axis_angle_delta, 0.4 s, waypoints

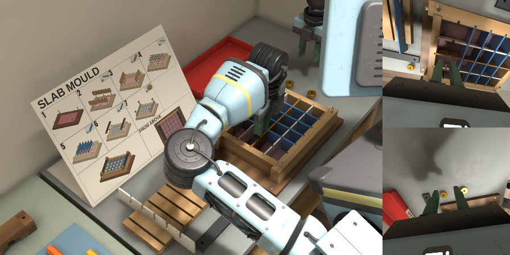R 587 -319 99, -1 1 -100, -99 -14 1, 36. L 460 27 113, 0 0 -100, 14 -99 0, 17. Base. Camera -92 717 971, 55 -46 -70, -66 -75 -2

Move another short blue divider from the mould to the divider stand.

right position: 0.0 0.0 -0.1; rotation: -0.77 -0.64 -0.03 0.5
left position: -0.7 -4.7 -3.5; rotation: -0.73 0.01 0.69 0.5
base: 0.0 0.0 0.0
